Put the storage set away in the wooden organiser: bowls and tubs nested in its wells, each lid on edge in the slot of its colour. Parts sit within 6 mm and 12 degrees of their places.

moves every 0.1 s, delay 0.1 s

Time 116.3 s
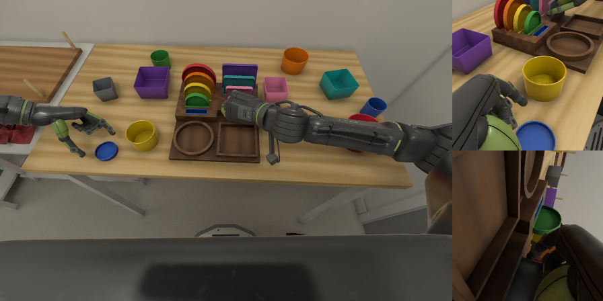C560 R513609353502554584400500503042t514508625i515585625m506545563r490542556l478542551e610575295 L417611319541584464434500425051t515499624i515408625m506456574r490460566l478461560e373548248 E499561

Rt500494500i500507500m500499503r500499502l500499502
Ri501506500m500499506r500499504
Rt501497500i501503500r500497505l501498505
Rm500500506r500499506l500499503
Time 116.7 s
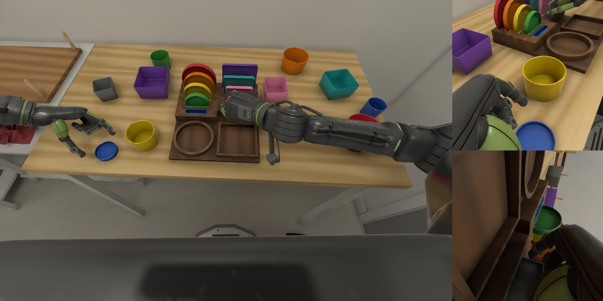C560 R513609353502554584400500503050t514502625i514592626m506544566r490542558l478541553e610575295 L417611319541584464434500425051t515499624i515408625m506456574r490460566l478461560e373548248 E499561

Rm500500506r500500504
Rr500501503l501498503
Rm500500503r500500502
Rr500500502l501499503
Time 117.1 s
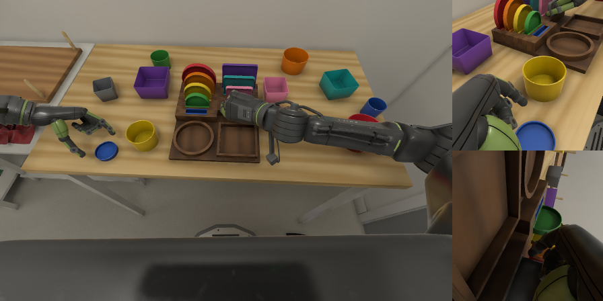C560 R513609353502554584400500503051t515502625i515592626m506544573r490541564l478540556e610575295 L417611319541584464434500425051t515499624i515408625m506456574r490460566l478461560e373548248 E499561

hold
Rr500500501 L500501499
L500506500
L500512500
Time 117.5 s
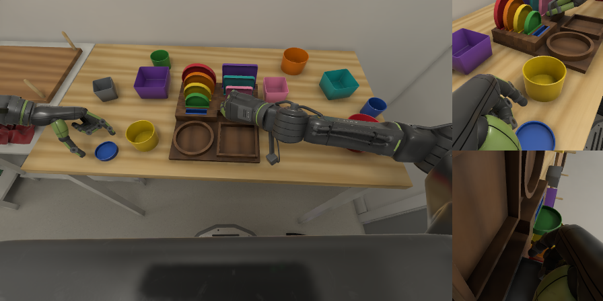C560 R513609353502554584400500503051t515502625i515592626m506544574r490541566l479539559e610575295 L417611319541584464434500425051t515499624i515408625m506456574r490460566l478461560e373548249 E499561

L499517501499500500500
L499518500e501500509
L500514500t500497500i500502500e502500507
L501507500t500486500i500513500
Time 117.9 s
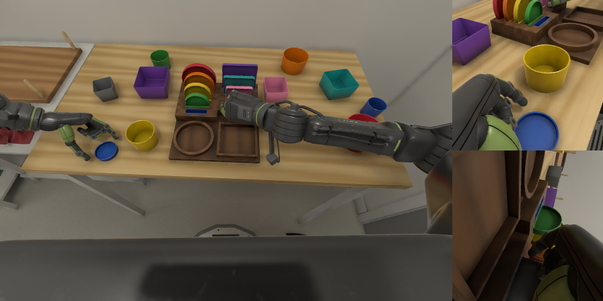C560 R513609353502554584400500503051t515502625i515592626m506544574r490540566l479539559e610575295 L416618319541583463434500425051t515499624i515408625m506456574r490460566l478461560e374549252 E499561

hold
L501500499t500488500i500512500
Lt500497500i500502500r500500499
Lt500493500i501507500m500500498r500500497l501500498
Lt500489499i501511499m500500497
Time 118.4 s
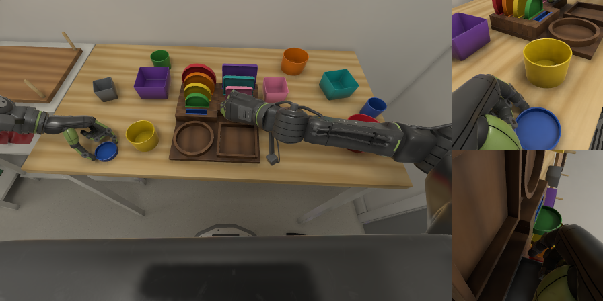C560 R513610353502554584400500503051t515502625i515592626m506544574r490540566l479539559e610575295 L416621319541584463434500425037t516489624i515417625m506456574r490460566l478461560e374549253 E499561

Lm500500497r500500497l501499497
R502496495499500501500 L502494499501500500500t500486499i501513499m500500497r500500497
R503491490t500498500i501502500 L503485499502500501500m500500497l501500497
R511486483496501501500t500487499i501511499 L509472501505503504500m500500497r500500497l500500498
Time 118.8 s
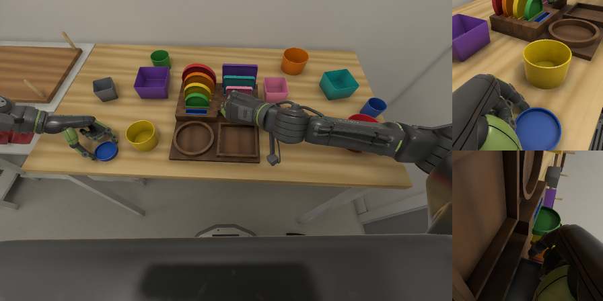C560 R513609352502554584400499503051t515502625i515592626m506544574r490540566l479539559e610575295 L417619319541584464434500425036t515488624i515419625m506456570r490460562l479460556e374549252 E499561

R524482476492502502500t500487499i500512499 L518459503510508509500m500500497l500500498
R540483477487503503500t500490498i500510498 L528453505516511513500m500500497r500499497l500500498
R553489483483504503500e539459469 L535455506520513516500
R560494489480505503500 L540463508521514516500m500500497r500499497l500499498
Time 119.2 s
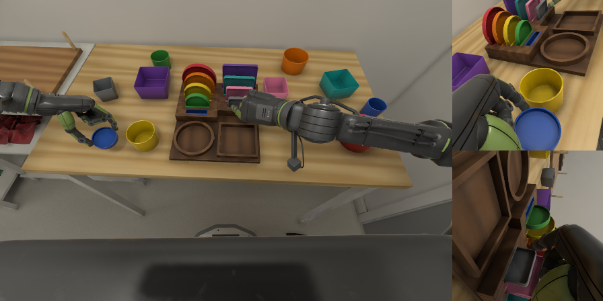C560 R526603343503566575400497506070t515489623i515604624m506544574r490540566l479539559e620567289 L424603322524594476425502434035t515488624i515418625m506456566r490459559l479460554e373546248 E499561

R561496492479505504500 L543471510522514515500
R560496493480505504500 L546479512523514513500
R559495493481505504500 L550486513523514512500m500499498r499499499l500499499
R559495493480506504500 L553491513524513511500e511492533
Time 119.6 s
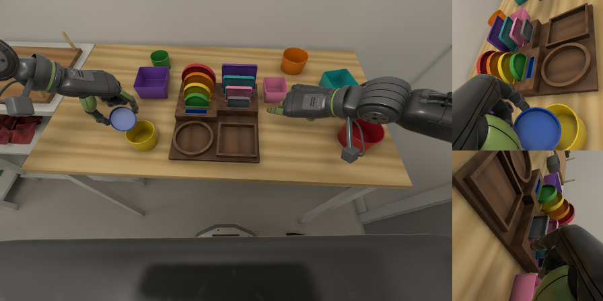C560 R551602340504585553401496514071t515488623i515603624m506544574r490540566l479539559e634551272 L442592329500600506412503452035t515488624i515418625m506456564r490459557l478459552e374543254 E499561

R561496492479506504500 L555496514526514510500e515490538
R562496492479505504500 L553500514527514510500e518496540
R562496491479505504500 L549503513527514509500
R559496492480504504500 L543505512527514507500
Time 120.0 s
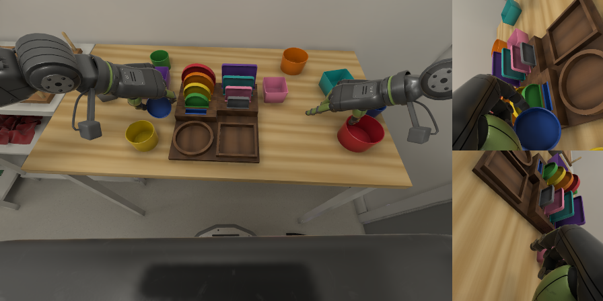C560 R578601337503597525403496524071t515488623i515603624m506544574r490540566l479539559e638547258 L464590337490589544404502473036t515488624i515418625m506455562r490458556l478459551e379541270 E499561

R554497492481504503500 L534508510528515505500
R545498493484504502500 L526512508528515503500
R530498495489503501500 L518517507526514502500
R516499497493501500500 L511519508521511502500
